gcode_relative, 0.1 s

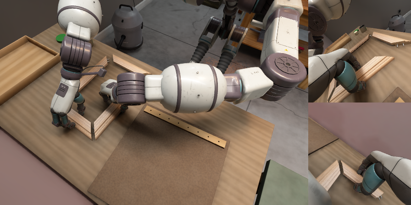R 958 -255 26, 5 0 -100, 100 6 5, 34, tips 22 27 153, 29 81 154, 6 82 154. L 818 -166 22, 0 -4 -100, 15 99 -4, 40, tips 23 -25 153, 29 -86 154, 6 -84 154. Base. Camera 1097 162 640, -49 -28 -83, -53 85 3

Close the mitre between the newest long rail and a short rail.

T1 G91 G1 X2.1 Y1.0 Z0.0 A-0.1 B-0.2 C1.1 S19.3
T2 G91 G1 X0.0 Y1.8 Z-0.2 A0.0 B0.3 C-1.4 S25.1
